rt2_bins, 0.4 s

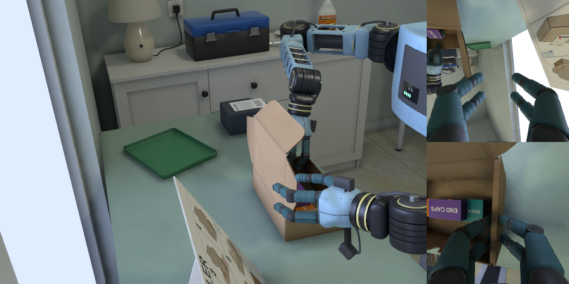R 409 -109 52, 26 22 -94, 4 -98 -21, 3, tips 19 -11 130, 19 9 130, -19 9 130, -19 -11 130. L 547 217 201, 48 -86 -19, 88 46 13, 45, tips 19 31 131, 19 -30 131, -19 -30 131, -19 31 131. Base. Camera 825 836 661, -20 -87 -46, -97 25 -6

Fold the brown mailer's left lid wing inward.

0 128 128 128 128 128 128 255 128 128 128 128 128 128 128 129 129 128 129 127 144 123 100 122 139 136 153 128 128 128 128 128 128 128 128 128 128 128 128 128 128 128
